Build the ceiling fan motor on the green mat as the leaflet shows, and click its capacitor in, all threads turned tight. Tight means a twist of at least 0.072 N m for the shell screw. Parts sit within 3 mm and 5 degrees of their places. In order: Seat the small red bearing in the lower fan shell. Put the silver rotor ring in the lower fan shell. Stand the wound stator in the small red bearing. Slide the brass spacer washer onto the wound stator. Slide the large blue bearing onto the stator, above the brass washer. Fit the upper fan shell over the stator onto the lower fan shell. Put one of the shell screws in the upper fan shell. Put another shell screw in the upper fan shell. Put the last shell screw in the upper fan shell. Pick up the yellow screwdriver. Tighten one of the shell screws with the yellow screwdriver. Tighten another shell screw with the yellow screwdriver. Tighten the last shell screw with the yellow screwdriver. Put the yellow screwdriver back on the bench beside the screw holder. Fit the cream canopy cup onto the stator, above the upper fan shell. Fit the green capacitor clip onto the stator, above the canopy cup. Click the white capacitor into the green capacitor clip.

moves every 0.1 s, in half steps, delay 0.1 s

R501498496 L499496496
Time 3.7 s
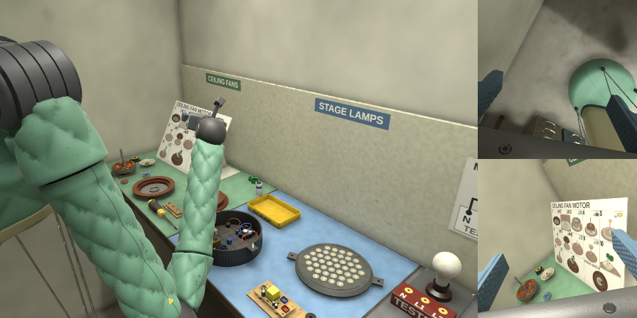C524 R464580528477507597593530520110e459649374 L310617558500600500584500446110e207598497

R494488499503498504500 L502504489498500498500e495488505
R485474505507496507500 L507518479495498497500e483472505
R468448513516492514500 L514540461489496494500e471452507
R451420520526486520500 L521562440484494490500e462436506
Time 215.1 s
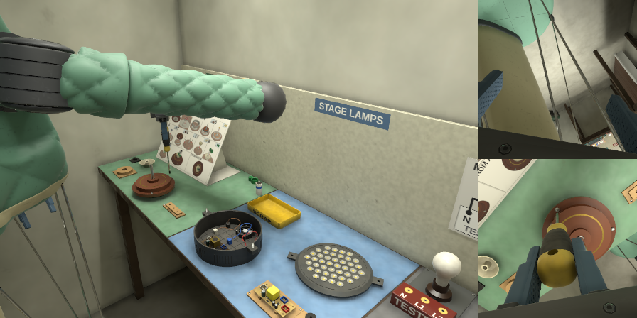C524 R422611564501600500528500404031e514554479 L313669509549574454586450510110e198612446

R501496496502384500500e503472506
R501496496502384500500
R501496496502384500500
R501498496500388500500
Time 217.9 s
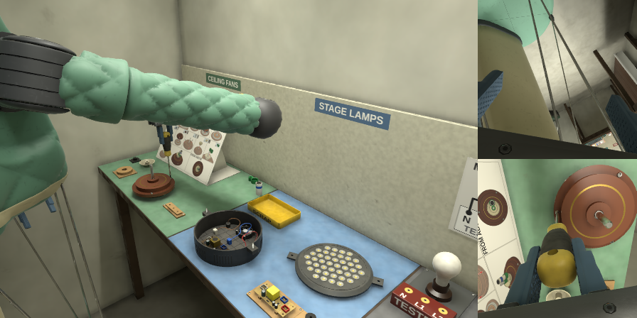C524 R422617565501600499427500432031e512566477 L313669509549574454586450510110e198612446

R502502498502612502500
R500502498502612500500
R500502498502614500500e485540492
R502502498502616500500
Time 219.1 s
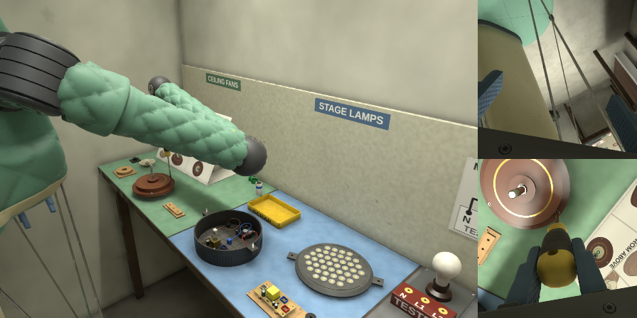C524 R422617565499600500509500600031e501592471 L313669510549574454586450510110e198612446

R502502498500506500500
hold
hold
R502502498500488500500e513476506
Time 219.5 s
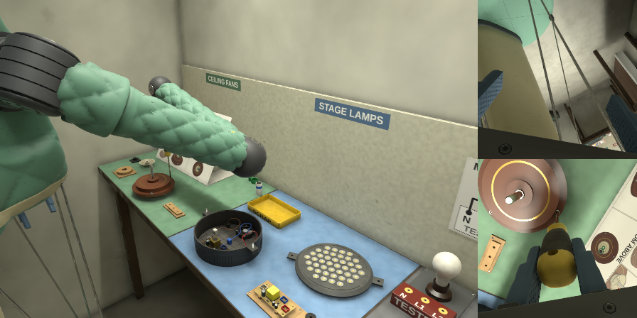C524 R423617565499600500515500599031e501593471 L313669509549574454586450510110e198612446

R502502498500478500500e524456510
R501502496500482500500
R499500496502492498500e507484505
R499490496e512470510
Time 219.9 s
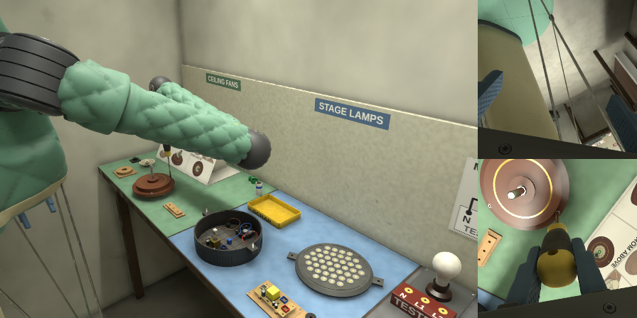C524 R423617565499600500505500600031e504587472 L313669509549574454586450510110e198612446

R502478498500492500500e521450515
R502474498500454500500e521446517
R501480496500410500500e517450516
R501488496500388500500e514456512
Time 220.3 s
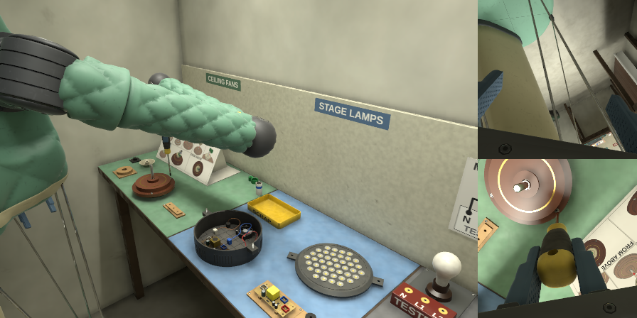C524 R422614565499600500482500598031e508579474 L313669510549574454586450510110e198612446

R502490498500388500500e512458512
R500490498500384500500e510460513
R499492496500384500500e508462513
R500490498500384500500e508464511
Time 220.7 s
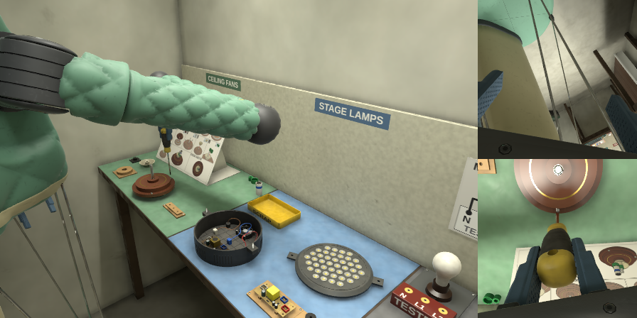C524 R422613565500600499415500553031e511570476 L313669509549574454586450510110e198612446

R500492498500384500500e508466511
R500492498500384500500e508468509
R501496496500386500500e506468509
R501494496500386500500
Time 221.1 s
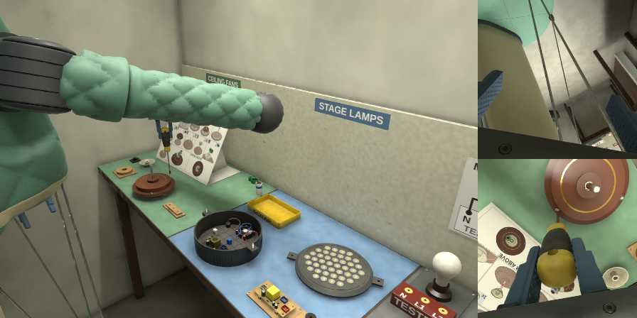C524 R422612565500600500404500471031e513562478 L313669510549574454586450510110e198612446

R499496496500386500500
R500496498500384500500
R502498498500384500500e505470507
R502496498502384500500
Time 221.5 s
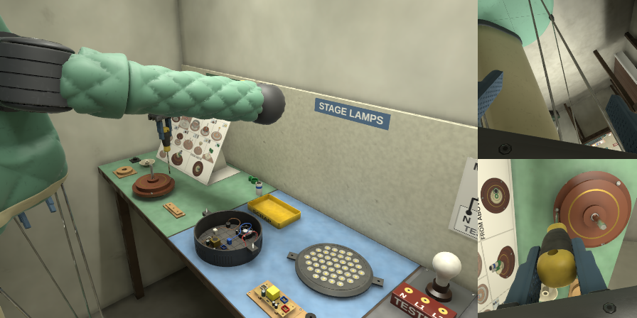C524 R422612565501600500457500410031e514556479 L313669509549574454586450510110e198612446

R501496496502390500500e500494502
R499496496500392500500
R501498496500390500500
R502496498500388500500
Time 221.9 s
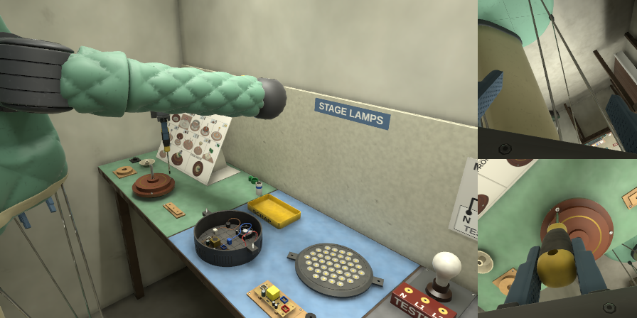C524 R422612565500600500535500406031e515553479 L313669509549574454586450510110e198612446

R501498496500386500500
R499496496500384500500e501474508
R501496496500386500500
R502496498500386500500
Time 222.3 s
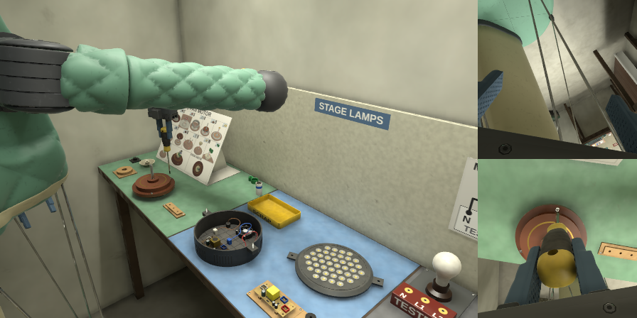C524 R422612565500600500593500463031e515548480 L313669510549574454586450510110e198612446

R502496498502418500500
R499498496502462500500
hold
hold
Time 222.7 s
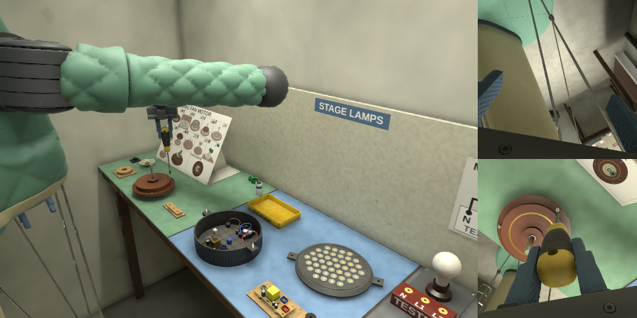C524 R422612565500600501599500510031e516545480 L313669509549574454586450510110e198612446

R502500498
R502504498
R502512498
R502520498
R499520496e495508505
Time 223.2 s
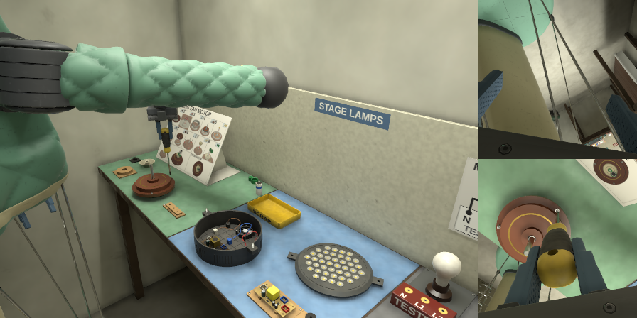C524 R422613565500600501600500510031e516546480 L313669509549574454586450510110e198612446

R499518496500504500500
R502508498500532500500
R502502498500564500500
R502500498500578500500
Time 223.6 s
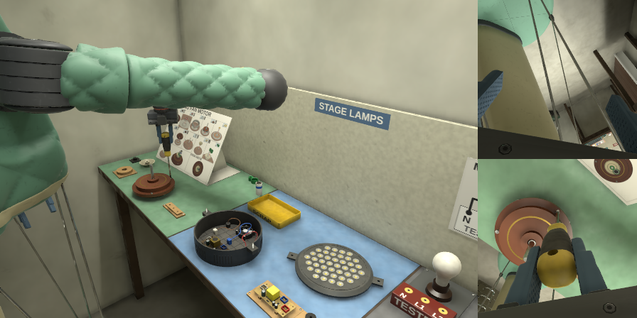C524 R422617565500600501600500501031e515548480 L313669509549574454586450510110e198612446

R502500498500578500500
R501500496500550500500
hold
hold
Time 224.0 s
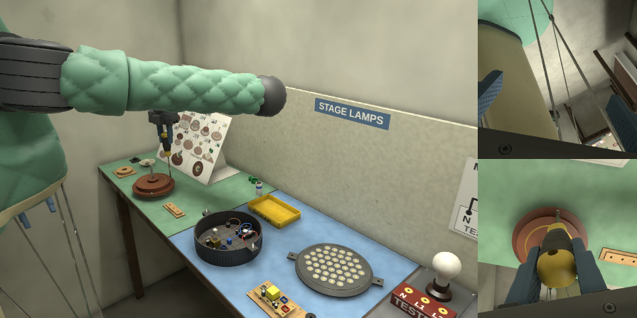C524 R422617565501600501589500454031e515551479 L313669509549574454586450510110e198612446

hold
R502500498500546500500e496508503
R502500498500590500500
R502500498500610500500
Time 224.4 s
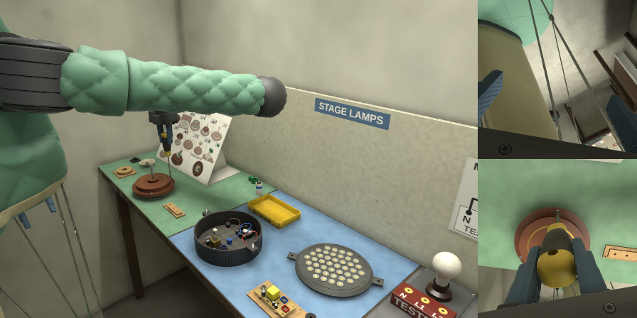C524 R422617565501600501582500443031e515552479 L313669509549574454586450510110e198612446

R500500498500614500500e493532497
R502500498500614502500
R499500496500608502500
R499500496500570500500
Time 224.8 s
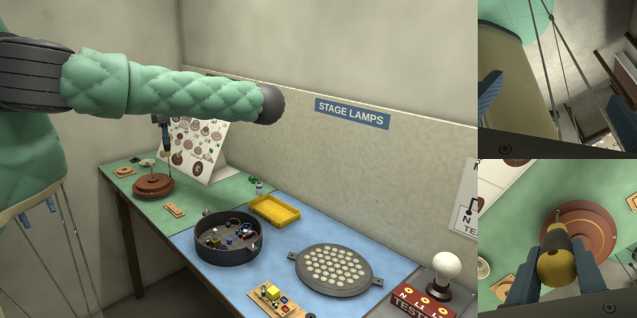C524 R422617565501600500516500401031e514558478 L313669509549574454586450510110e198612446

R500500498500530500500
hold
hold
R501500496500490500500
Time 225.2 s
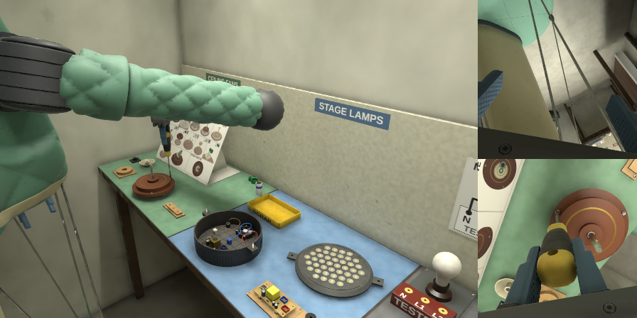C524 R422617565501600500486500401031e513560478 L313669509549574454586450510110e198612446

R501500496500480502500
R499500496500484500500
hold
R500498498500498500500
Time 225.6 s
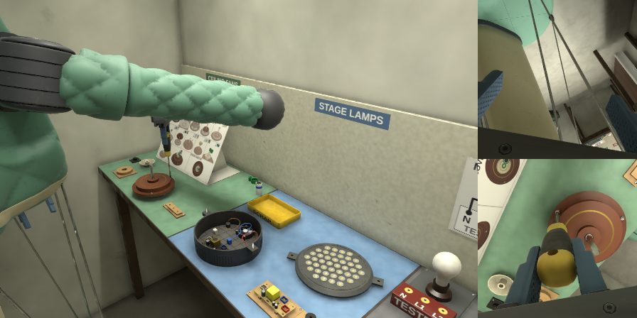C524 R422617565501600500495500400031e513560478 L313669509549574454586450510110e198612446

R502494498e500494502
R501486496e501490504
R499476496
R499470496
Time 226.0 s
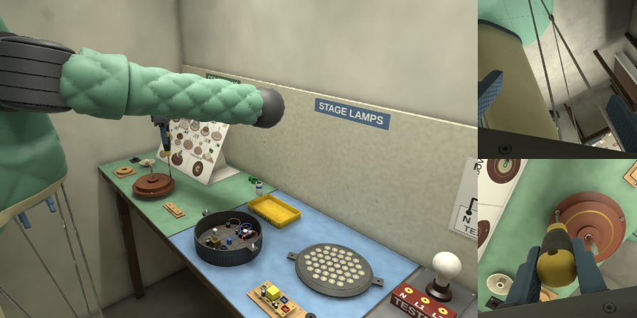C524 R422616565501600500496500400031e514559478 L313669510549574454586450510110e198612446

R502464498
R502468498
R500476498
hold
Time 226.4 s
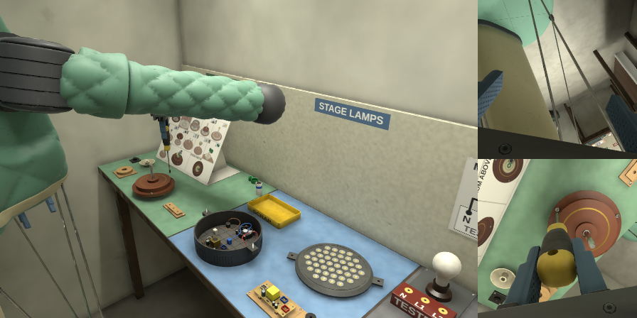C524 R422610565501600500496500400031e514556479 L313669509549574454586450510110e198612446

hold
R501498496
hold
hold
hold
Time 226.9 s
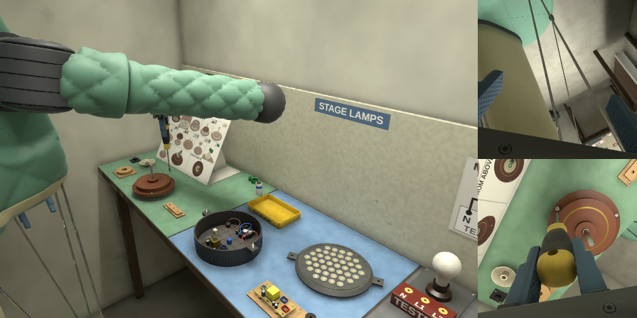C524 R422609565501600500496500400031e514555479 L313669510549574454586450510110e198612446

Re501484506
Re504464510
Re504446514
Re506436513
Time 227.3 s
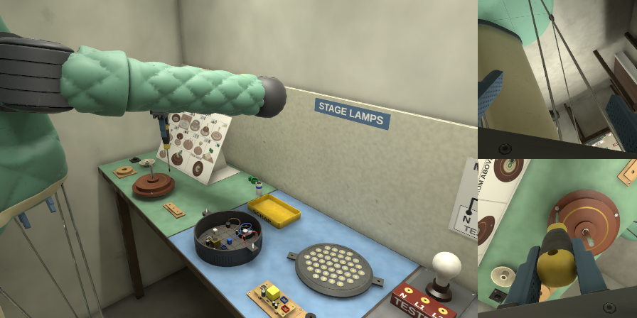C524 R422609565501600500496500400031e515552480 L313669509549574454586450510110e198612446

Re504436514
Re502436514
Re497440517
Re495440517
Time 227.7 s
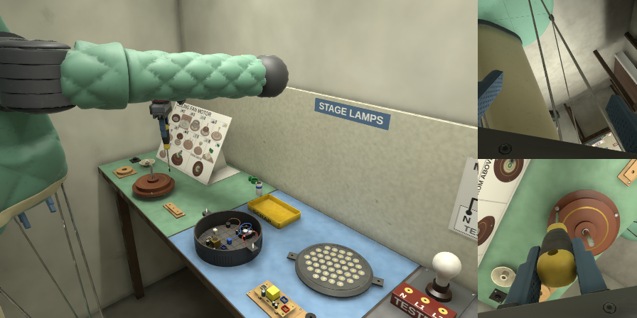C524 R422609565501600500496500400031e516538482 L313669509549574454586450510110e198612446

Re498456511
hold
hold
hold
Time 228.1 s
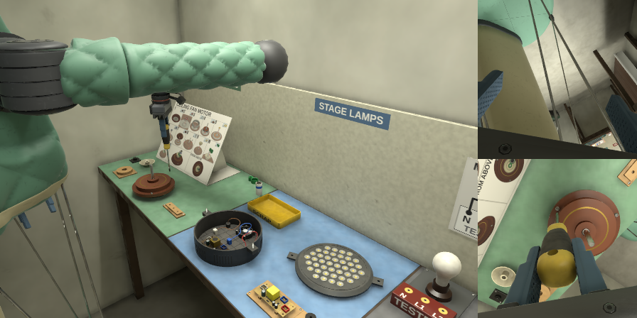C524 R422609565501600500496500400031e516529484 L313669510549574454586450510110e198612446

hold
R491490495500494500500
R479480493500486500500
R458470493500474500500
R440466489500462500500
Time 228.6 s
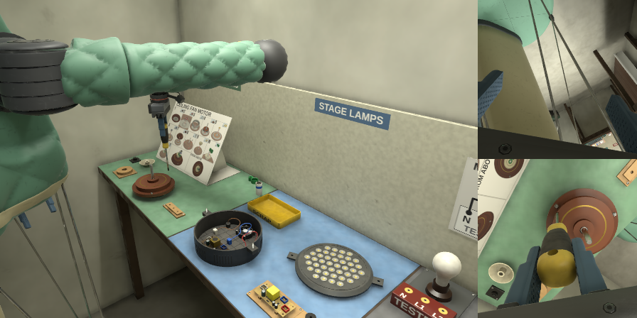C524 R420607564501600500500500400031e515528485 L313669509549574454586450510110e198612446

R425470488502452500500e467486546
R417480485502448500500e462490551
R415500485500446500500e456498556
R417518485500446500500
